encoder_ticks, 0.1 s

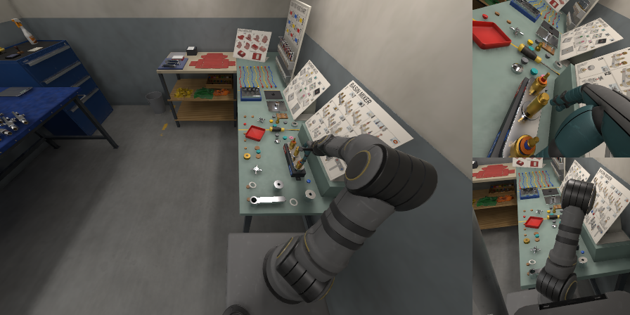R joints 46 22 22 110 19 13 -25, 516 -168 939, 6 12 -99, 95 -30 2, 81, tips 13 -11 103, 20 88 105, 6 90 105. Torso joints 548. Base. Head 0 50. Camera 17 158 1516, 64 0 -77, 0 -100 0
2572,2303,2301,3304,2259,2191,1766,81,13,-11,103,20,88,105,6,90,105,548,0,0,2048,2047,2617

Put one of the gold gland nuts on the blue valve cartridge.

2561,2300,2296,3304,2254,2192,1771,79,13,-5,104,20,82,106,6,84,105,548,0,0,2048,2047,2617
